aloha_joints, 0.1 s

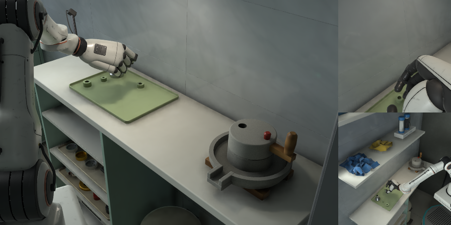R joints -71 31 91 -88 63 150, 478 630 109, 44 56 -70, 80 -60 3, 18, tips 24 39 154, 24 95 157, 9 62 105, -14 57 94, -31 55 85. Torso joints 452. Camera 92 -652 728, 35 77 -53, 91 -42 0
[-1.242, 0.547, 1.592, -1.531, 1.105, 2.613, 0.13, 0.024, 0.039, 0.154, 0.024, 0.095, 0.157, 0.009, 0.062, 0.105, -0.014, 0.057, 0.094, -0.031, 0.055, 0.085, 0.452]

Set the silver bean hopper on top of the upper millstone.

[-1.281, 0.658, 1.475, -1.575, 1.122, 2.700, 0.13, 0.024, 0.038, 0.155, 0.024, 0.095, 0.156, 0.008, 0.062, 0.106, -0.014, 0.057, 0.095, -0.030, 0.055, 0.084, 0.452]
